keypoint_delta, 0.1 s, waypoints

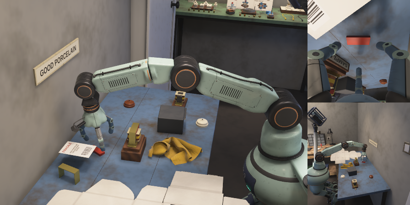R -183 789 1191, 14 98 16, -31 -10 95, 96, tips 0 -56 147, 48 28 147, -48 28 146. Base. Camera 1642, 2 46 89, 100 -3 0

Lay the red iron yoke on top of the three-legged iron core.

R500510500498499508502501492t500505500i494497500m506496500 B500499500
